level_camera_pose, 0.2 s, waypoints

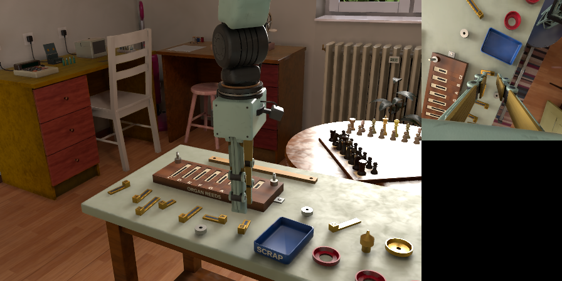R 50 477 836, 0 100 0, -35 0 -94, 31. Base. Camera 1326, -2 37 93, 100 4 0
R512619459500600500465500406031 B500500500

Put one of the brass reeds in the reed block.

R513621459
